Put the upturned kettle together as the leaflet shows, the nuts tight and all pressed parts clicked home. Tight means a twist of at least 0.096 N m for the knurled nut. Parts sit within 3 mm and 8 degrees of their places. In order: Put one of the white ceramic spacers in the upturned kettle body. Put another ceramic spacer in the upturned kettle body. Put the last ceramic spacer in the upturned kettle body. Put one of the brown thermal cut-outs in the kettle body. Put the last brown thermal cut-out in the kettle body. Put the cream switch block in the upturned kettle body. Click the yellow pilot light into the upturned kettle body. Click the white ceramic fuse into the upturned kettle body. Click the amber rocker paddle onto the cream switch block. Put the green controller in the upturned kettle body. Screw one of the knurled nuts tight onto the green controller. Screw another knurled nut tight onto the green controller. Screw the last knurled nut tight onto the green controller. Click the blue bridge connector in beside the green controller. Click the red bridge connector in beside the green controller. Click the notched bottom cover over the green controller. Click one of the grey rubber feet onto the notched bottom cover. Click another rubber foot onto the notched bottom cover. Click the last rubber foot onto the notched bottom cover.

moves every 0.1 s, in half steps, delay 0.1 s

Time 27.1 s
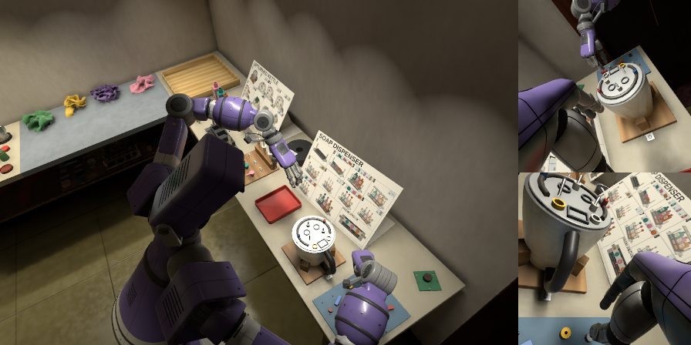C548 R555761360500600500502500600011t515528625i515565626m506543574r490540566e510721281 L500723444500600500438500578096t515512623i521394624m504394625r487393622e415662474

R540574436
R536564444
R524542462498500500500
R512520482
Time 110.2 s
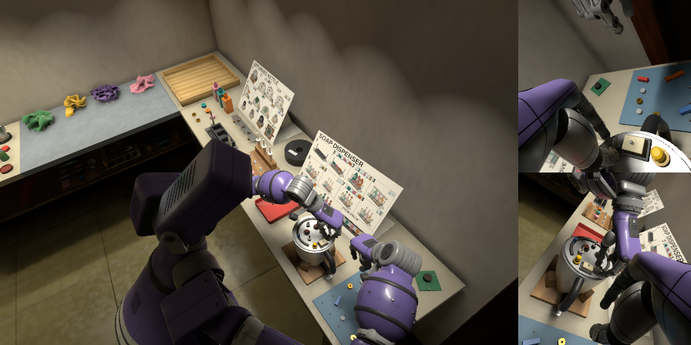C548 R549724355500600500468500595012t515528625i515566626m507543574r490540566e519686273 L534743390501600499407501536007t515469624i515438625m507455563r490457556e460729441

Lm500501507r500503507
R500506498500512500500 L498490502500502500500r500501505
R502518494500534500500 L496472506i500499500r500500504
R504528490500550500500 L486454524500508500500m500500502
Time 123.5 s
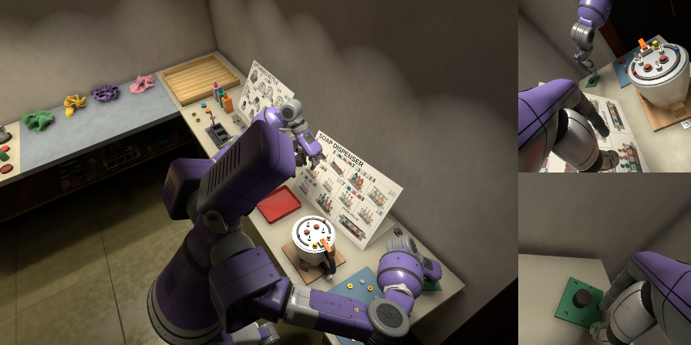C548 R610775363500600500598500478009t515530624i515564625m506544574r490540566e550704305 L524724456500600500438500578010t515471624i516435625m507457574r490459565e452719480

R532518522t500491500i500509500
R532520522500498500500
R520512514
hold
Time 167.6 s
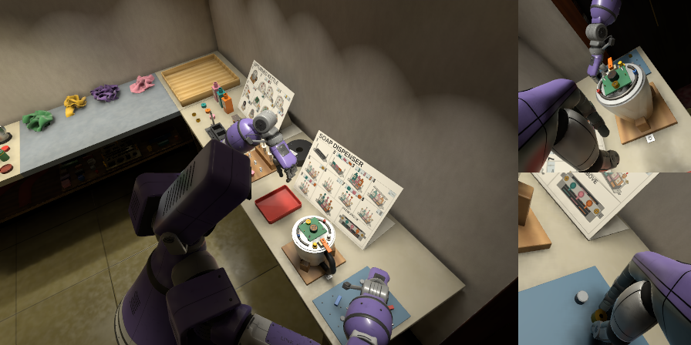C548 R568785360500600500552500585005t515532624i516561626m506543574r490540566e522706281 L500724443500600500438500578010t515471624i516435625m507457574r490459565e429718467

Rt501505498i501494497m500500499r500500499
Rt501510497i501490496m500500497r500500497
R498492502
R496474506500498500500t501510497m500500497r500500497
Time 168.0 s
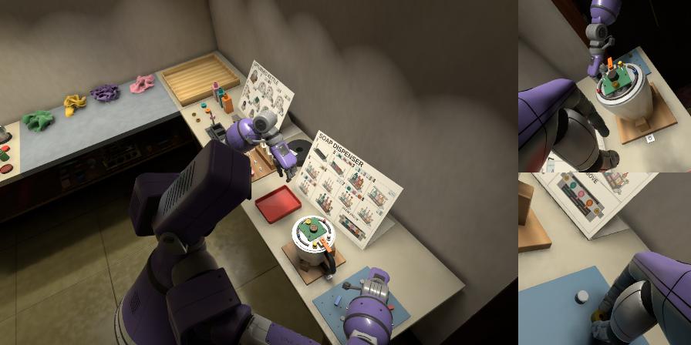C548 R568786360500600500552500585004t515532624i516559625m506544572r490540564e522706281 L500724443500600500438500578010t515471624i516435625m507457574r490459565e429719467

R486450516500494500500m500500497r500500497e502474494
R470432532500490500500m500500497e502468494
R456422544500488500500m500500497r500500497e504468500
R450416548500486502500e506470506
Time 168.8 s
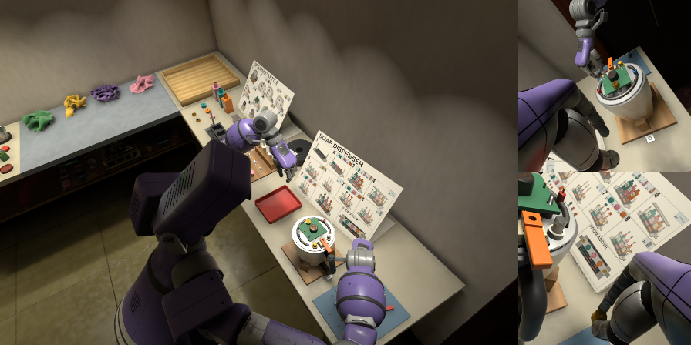C548 R553757375501600500539500592004t515532624i516559625m506544566r490541558e523695281 L500724443500600500438500578010t515471624i516435625m507457574r490459565e429719467

R450412550500486502500
R450412550500488500500
R448428554500488500500e512462540
R441452559500486500500e514468552
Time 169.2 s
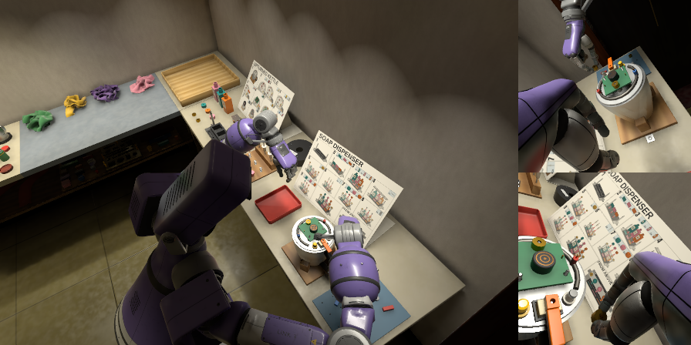C548 R543738385500600500530499595004t515532624i516559625m507544563r490542556e525689287 L500724443500600500438500578010t515471624i516435625m507457574r490459565e429718467

R441482557500486502500
R450510548500486502500
R468518532500490500500
hold
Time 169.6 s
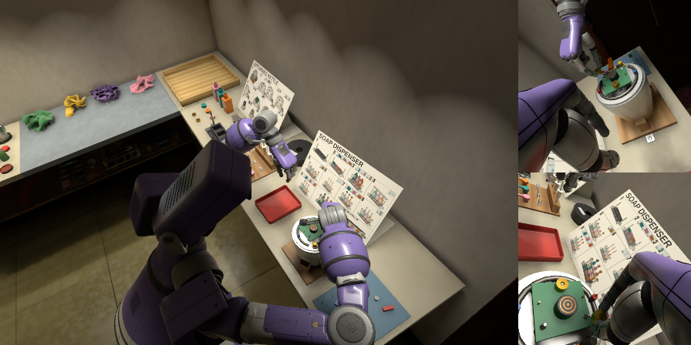C548 R531736396500600500521500598004t515532624i516559625m507544563r490542556e528685296 L500724443500600500438500578010t515471624i516435625m507457574r490459565e429719467

hold
hold
R500500500
Rt501512497i502489497m500501500r500501500
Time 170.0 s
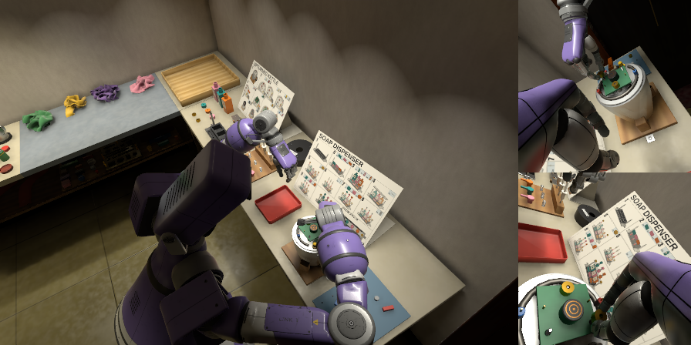C548 R531737397500600500520500598004t515532624i516559625m507544563r490542556e528686298 L500724443500600500438500578010t515471624i516435625m507457574r490459565e429719467

R500504500t502518494i503483494
R500508500t502519494i503482493
R500510500t502519493i503480492
R500510500
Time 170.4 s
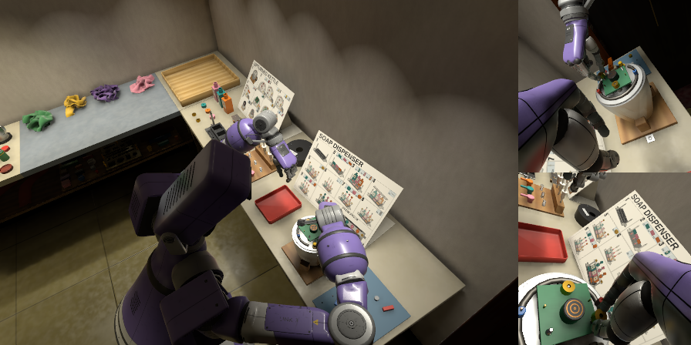C548 R531738397500600500520500598003t515533624i516559625m507545563r490543556e528686298 L500724443500600500438500578010t515471624i516435625m507457574r490459565e429719467

R500510500
R500510500
R500508500
R500506500
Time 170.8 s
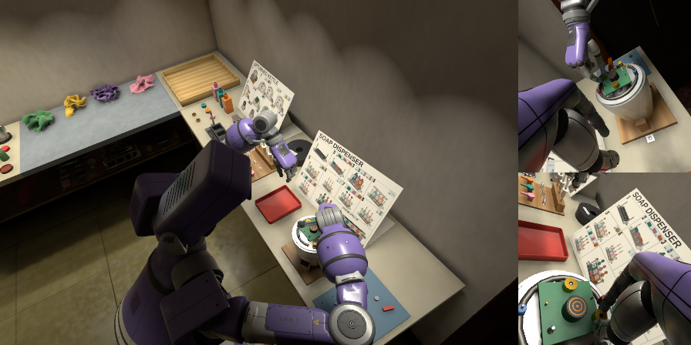C548 R531740397500600500520500598003t515533624i516559625m507545563r490543556e528687298 L500724443500600500438500578010t515471624i516435625m507457574r490459565e429719467

hold
hold
R500502500500518500500t503523491i504477490
R500502500500532500500t503524491i504476490
R500500500500526500500
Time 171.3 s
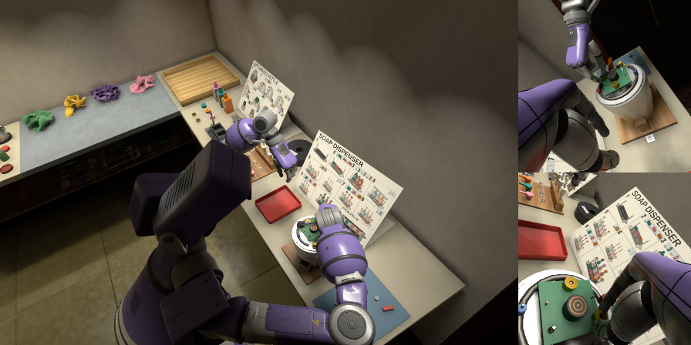C548 R531740397500600500524500597003t515533624i516559625m507545563r490543556e528687298 L500724443500600500438500578010t515471624i516435625m507457574r490459565e429719467

Ri501476489
Rt505524490
hold
Rt505519493i503482493
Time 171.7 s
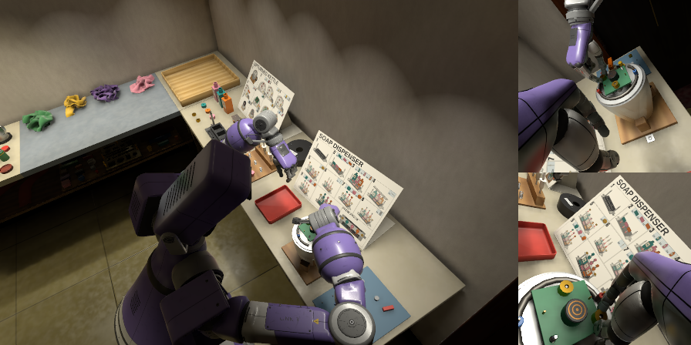C548 R531740397500600500535500594003t513533624i516558625m507545563r490543556e529687299 L500724443500600500438500578010t515471624i516435625m507457574r490459565e429719467

Rt501507498i502494498
Rt499500500i501500500
Rt499499500i501501500
Rt499498500i500501500
Rt499498500i500502500
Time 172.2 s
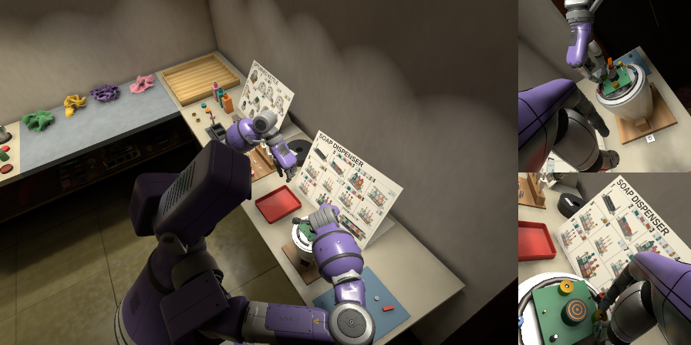C548 R531740397500600500535500594006t514531624i517561626m507545563r490543556e529687299 L500724443500600500438500578010t515471624i516435625m507457574r490459565e429719467

Rt500498500
hold
R498500500t501500500i500502500m500500502r500499503
R486498496t501500500i499502500m500500506r500499505
R480496490t501500500r500499505e498492492
R502496486m500499504r500499505e496492486
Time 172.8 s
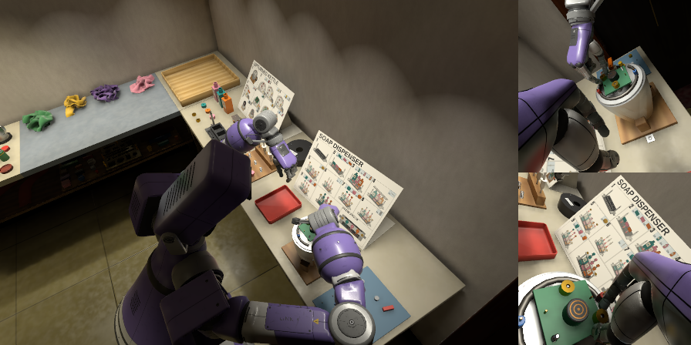C548 R530740396500600500535500594009t514530624i516564626m507545565r490542559e529687298 L500724443500600500438500578010t515471624i516435625m507457574r490459565e429719467

R528498486i499498499m500500502r500499504e496496486
R534500506m500500502r500499503
R520504526i500495498m500500502
R492500534i500498500m500500502
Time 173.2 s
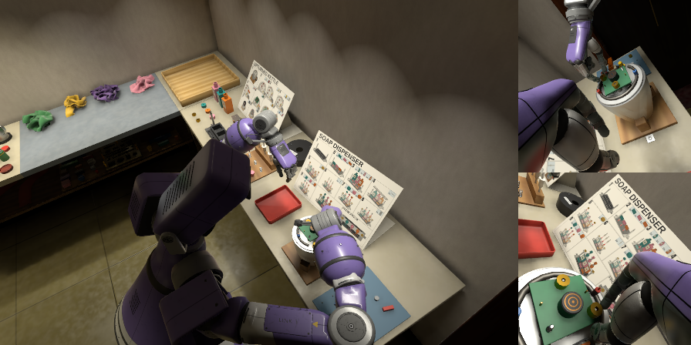C548 R533740395500600500535500594010t514529624i515565625m507544570r490541564e528686297 L500724443500600500438500578010t515471624i516435625m507457574r490459565e428718467

R468500522t501500500i500500501m500500502r500500501
R464498496i500501501
R474500476t507506500m499500502
R506500468
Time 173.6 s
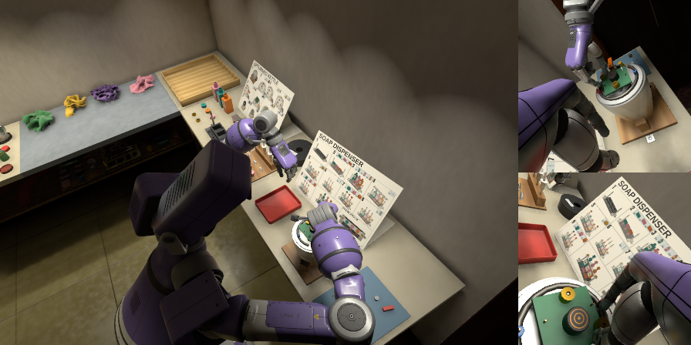C548 R529740398500600500535500594013t513526624i515564626m507544572r490541565e529686301 L500724443500600500438500578010t515471624i516435625m507457574r490459565e429718467

R532500478t501501500
R538500502
R522502526i500495499
R492500532i500498499r500500501e506492534
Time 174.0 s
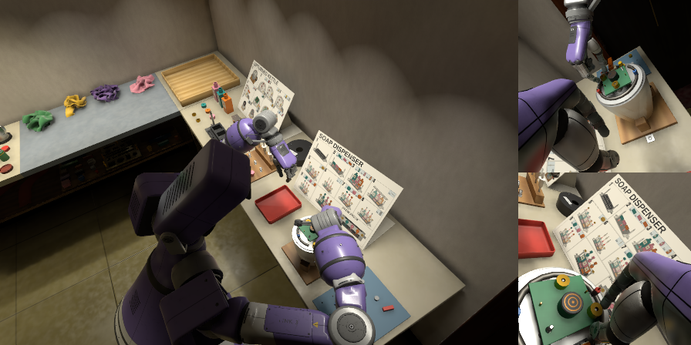C548 R533740395500600500535500594010t516530624i515565626m506544574r490541565e528687297 L500724443500600500438500578010t515471624i516435625m507457574r490459565e428718467

R468500522m500499501
R462498498t502503500
R474498476t505506499i499501500
R508500468
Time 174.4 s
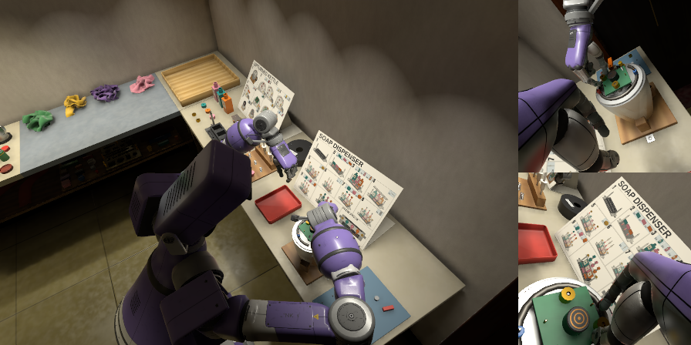C548 R529740399500600500535500594012t513526625i516563625m506543574r490541566e529686301 L500724443500600500438500578010t515471624i516435625m507457574r490459565e429719467

R532502478
R538502502t500499500i500498500
R522502526
R492500534
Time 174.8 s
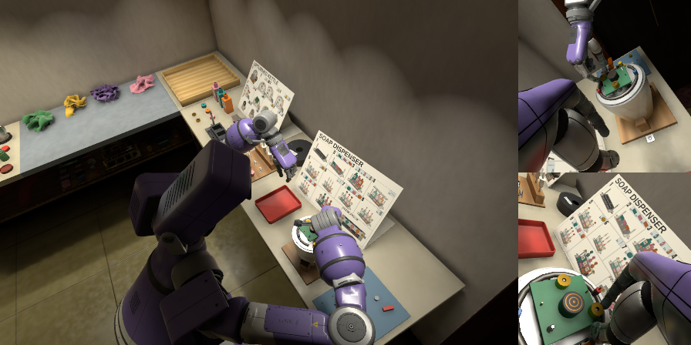C548 R533740395500600500535500594009t515530624i515565625m506543574r490541566e528686297 L500724443500600500438500578010t515471624i516435625m507457574r490459565e429719467

R468500522
R464498496t503503500e498490498
R474498476t506507500
R508498470t503504500
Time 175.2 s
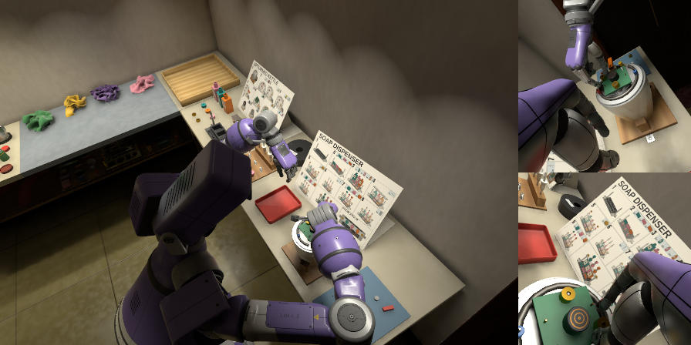C548 R529740398500600500535500594012t513526624i515564626m506543574r490541566e529686301 L500724443500600500438500578010t515471624i516435625m507457574r490459565e429718467

R532504478t501501500
R538502502t500499500
R522502524i500496499
R492500532
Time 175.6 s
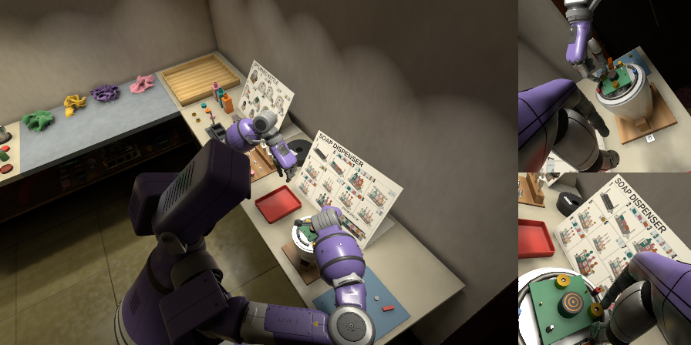C548 R533740395500600500535500594009t516530624i515565626m506543574r490541566e528686297 L500724443500600500438500578010t515471624i516435625m507457574r490459565e428718467

R468500524
R462498498t502503500
R472498476t506506499
R508500468t503505499
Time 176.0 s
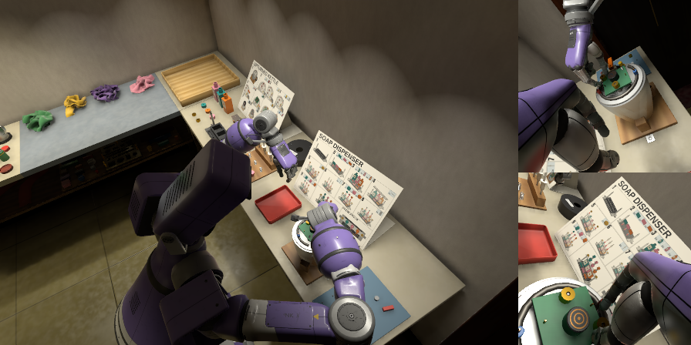C548 R529740399500600500535500594012t513526625i515564625m506543574r490541566e529686301 L500724443500600500438500578010t515471624i516435625m507457574r490459565e428718467

R532500478t501501500
R538502502t499500500e500492502
R522502526t499499500e506496528
R492500532i500499500e506494534
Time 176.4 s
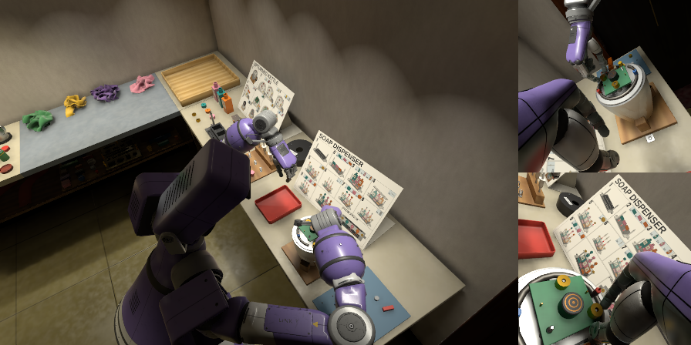C548 R533740395500600500535500594009t516530624i515565625m506543574r490541566e528686297 L500724443500600500438500578010t515471624i516435625m507457574r490459565e428718467

R468500522e504498522
R464496496
R474500474t507506500
R506498468t504505500
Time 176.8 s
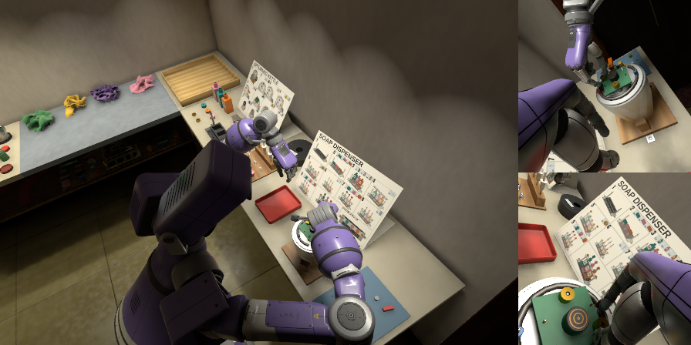C548 R529740398500600500535500594012t512526624i515564626m506543574r490541566e529685301 L500724443500600500438500579010t515471624i516435625m507457574r490459565e429719467

R532502478t501501500
R538502504t499500500
R522502526
R492500532
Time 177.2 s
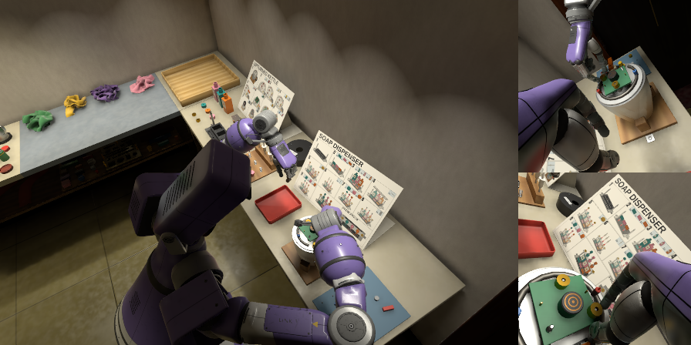C548 R533740395500600500535500594009t516530624i515565626m506543574r490541566e528686297 L500724443500600500438500578010t515471624i516435625m507457574r490459565e429718467

R468500522
R462500498
R474500476t507505500e496496474
R506500468t504505499e492492466
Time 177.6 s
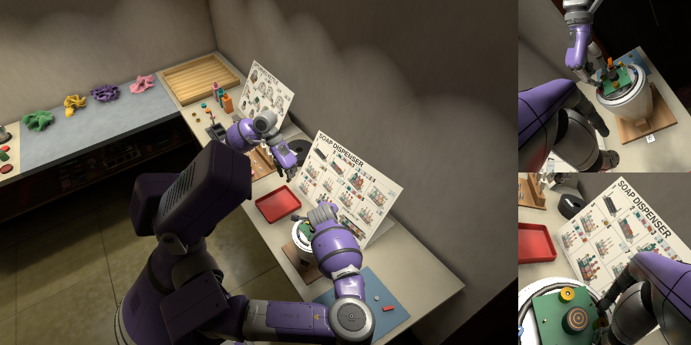C548 R529740399500600500535500594012t512526625i515564626m506543574r490541566e529686301 L500724443500600500438500578010t515471624i516435625m507457574r490459565e429718467

R532500478t501501500e494496476
R538498504e500498502
R522506526
R492496534
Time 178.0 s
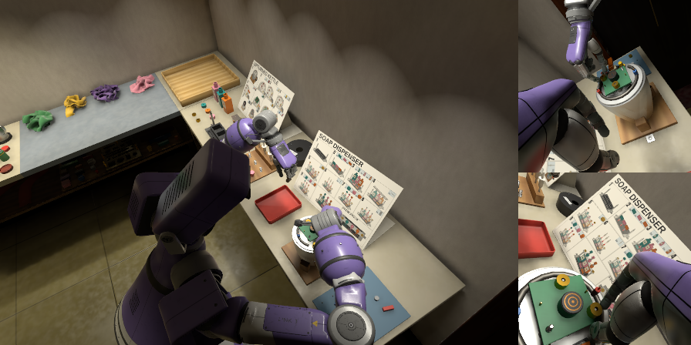C548 R533740395500600500535500594009t516530624i515565626m506543574r490541566e528685297 L500725443500600500438500578010t515471624i516435625m507457574r490459565e428718467

R468500522
R462500496
R474500474t507506499
R506500468t504505499
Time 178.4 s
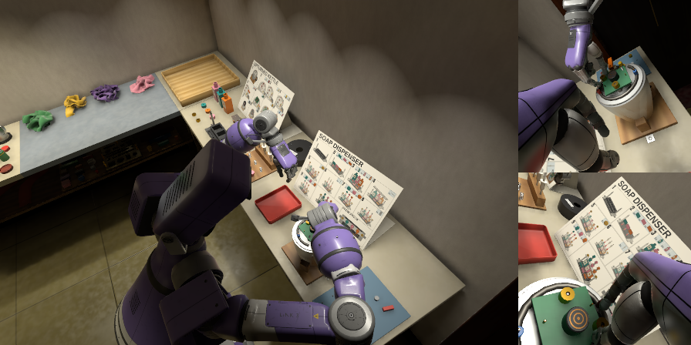C548 R529740398500600500535500594012t513526625i515564626m506543574r490541566e529685301 L500724443500600500438500578010t515471624i516435625m507457574r490459565e428718467

R532500478t501501500
R538502502t499500500
R524502526
R492500534
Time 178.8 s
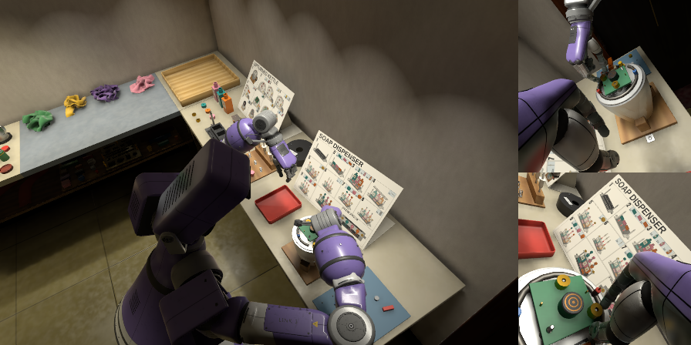C548 R533740395500600500535500594009t516530624i515565626m506543574r490541566e528686297 L500724443500600500438500578010t515471624i516435625m507457574r490459565e428718467

R470500524e504490524
R476498502
R494498486t507506500
R504498484t506507499
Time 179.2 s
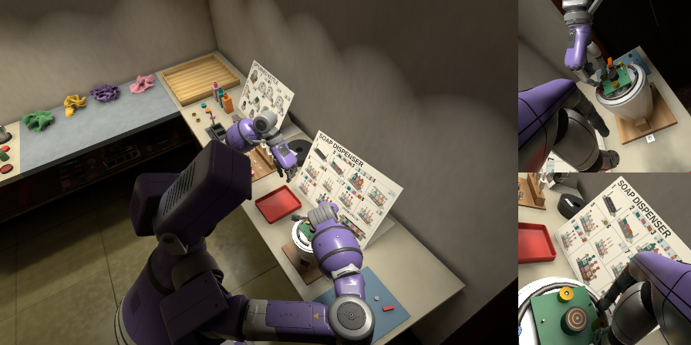C548 R530740399500600500535500594014t511525625i515564626m506543574r490541566e529685301 L500724443500600500438500579010t515471624i516435625m507457574r490459565e429719467

Rt504506499
Rt501502500
Rt499500500
hold
R488500496t499500500
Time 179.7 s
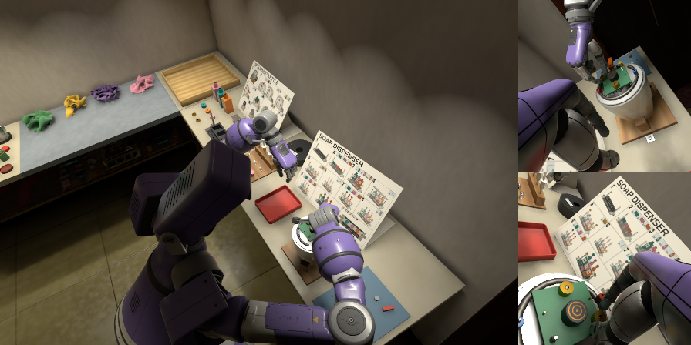C548 R530740397500600500535500594008t516530625i515564626m506543574r490541566e528685299 L500724443500600500438500578010t515471624i516435625m507457574r490459565e429719467

R480502490t499500500
R500502484
R528502484
R536502504
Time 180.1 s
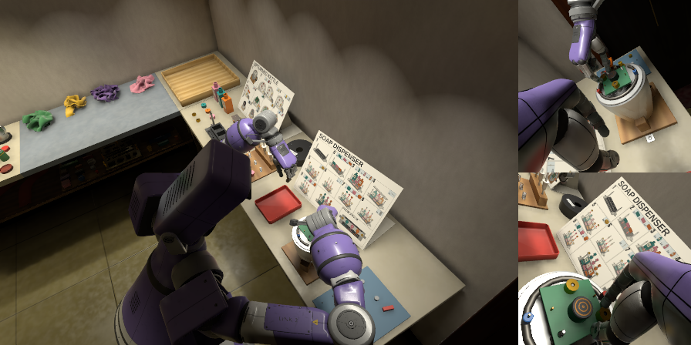C548 R529740395500600500535500594010t515530624i515568626m506543575r490541566e528685297 L500724443500600500438500578010t515471624i516435625m507457574r490459565e429719467

R524500526i500495499
R492500534i500499500
R468500522
R462500496
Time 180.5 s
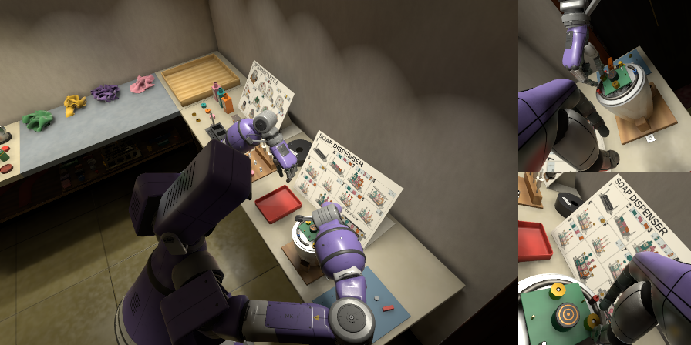C548 R532740399500600500535500594012t510526625i515564626m506543574r490541566e529686301 L500724443500600500438500578010t515471624i516435625m507457574r490459565e429719467

R474500476t508506500e494492478
R506500468t505505499e492492468
R532498478t501501500e496500480
R536504502e502506504
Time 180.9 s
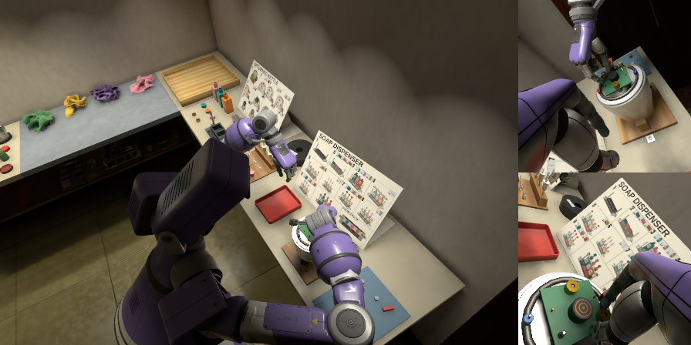C548 R529740395500600501535499594009t516531624i515568626m506543574r490541566e528685298 L500724443500600500438500578010t515471624i516435625m507457574r490459565e428718467

R522502526i500496499
R494494534t499499500
R468502520
R462500496
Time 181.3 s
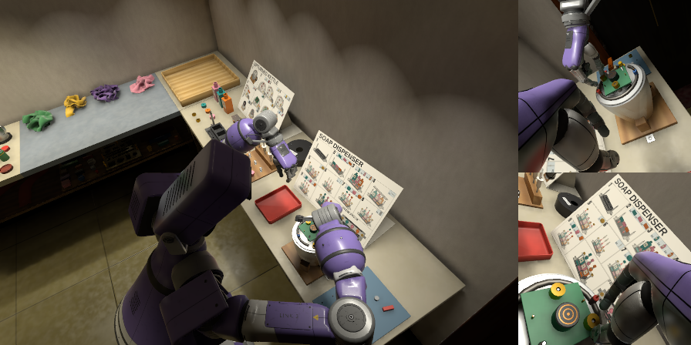C548 R532740399500600500535500594012t510526625i516564626m506543574r490541566e529685300 L500724443500600500438500579010t515471624i516435625m507457574r490459565e429718467

R472502476t507506499
R506502468
R532500478t501501500
R538500502t499500500
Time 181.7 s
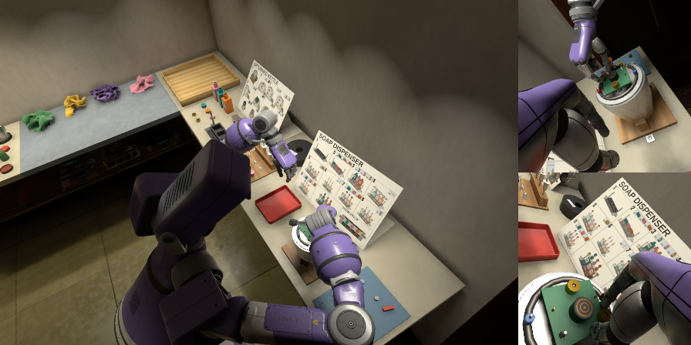C548 R529740395500600501535499594010t516530624i516568626m506543574r490541566e528686297 L500724443500600500438500578010t515471624i516435625m507457574r490459565e429718467

R524502526
R492500532e506494534
R468500522e504492522
R464500496t503503500e498492500
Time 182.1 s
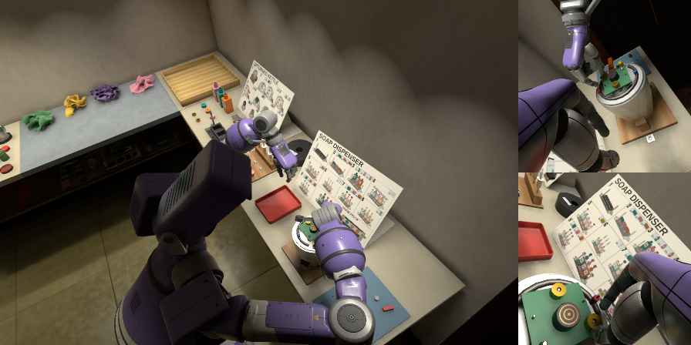C548 R532740399500600500535500594013t510526624i516564626m506543574r490541566e529686301 L500724443500600500438500578010t515471624i516435625m507457574r490459565e429718467

R474500476t507506500
R508498468
R532504478t501501500
R538500504
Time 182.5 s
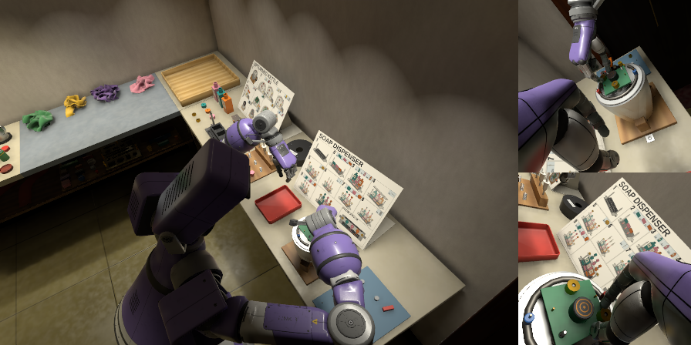C548 R529740395500600501535499594010t516530625i516567626m506543574r490541566e528685297 L500724443500600499438500578010t515471624i516435625m507457574r490459565e428718467

R524502526t499499500
R492500532
R468498522
R462498496
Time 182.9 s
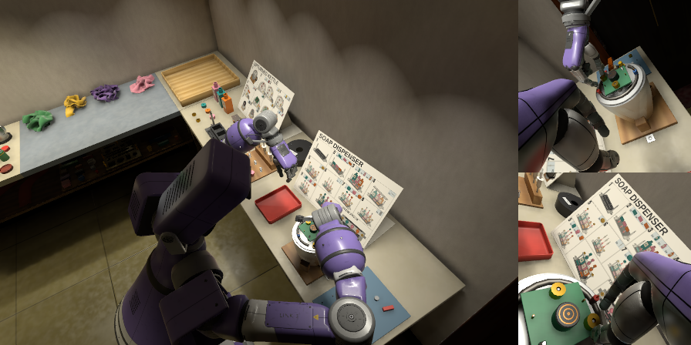C548 R532740399500600500535500594013t510526625i516564626m506543574r490541566e529685301 L500724443500600500438500578010t515471624i516435625m507457574r490459565e428718467

R474498476t507506499
R506500468
R532500478t501501500
R538502502e500492504
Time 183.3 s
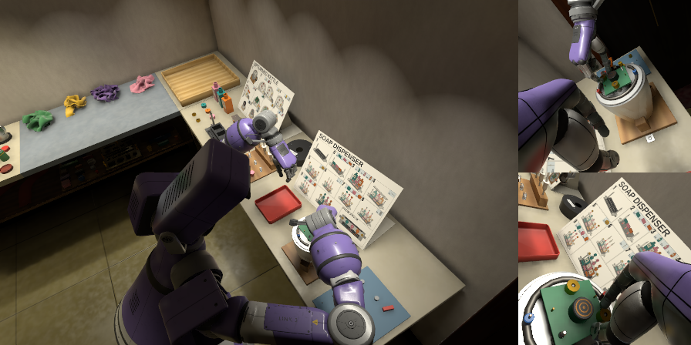C548 R529740395500600501535499594010t516530624i515568626m506543574r490541566e528685297 L500724443500600500438500578010t515471624i516435625m507457574r490459565e428718467

R522502526e506494528
R492498534e506494534
R468500522
R462496496
